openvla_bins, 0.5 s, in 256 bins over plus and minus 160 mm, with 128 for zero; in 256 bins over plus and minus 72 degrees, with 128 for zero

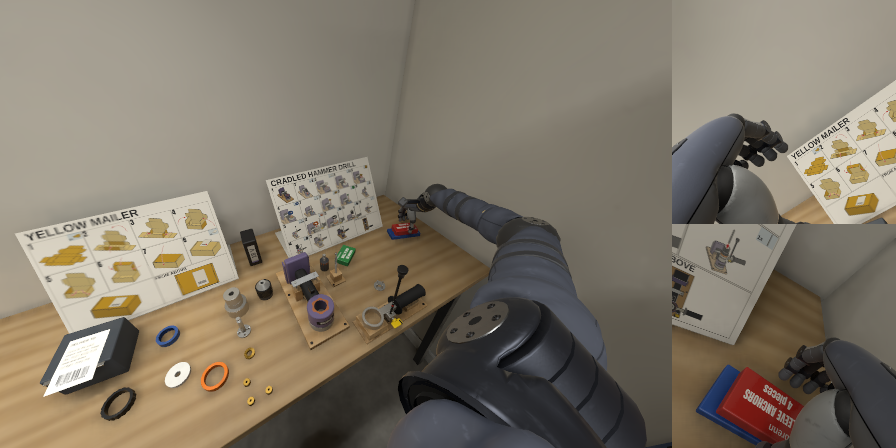R 284 1 912, 0 79 62, -20 -60 77, 64, tips 15 7 124, 21 86 126, 4 86 126, -13 87 122, -28 89 109. L -474 2 202, -18 53 83, 44 80 -41, 73, tips 15 -3 125, 21 -91 126, 4 -90 126, -12 -91 122, -27 -89 109. Base. Head -40 38. Camera 1473, 0 -79 -62

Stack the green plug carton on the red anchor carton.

111 102 96 128 122 123 172 128 128 128 128 129 128 128 128 128 128 128 128 128 129 128 128 128 128 128 128 128 194 128 128 128 128 128 128 128 128 128 128 128 128 128 128 128 128 128 128 128 128
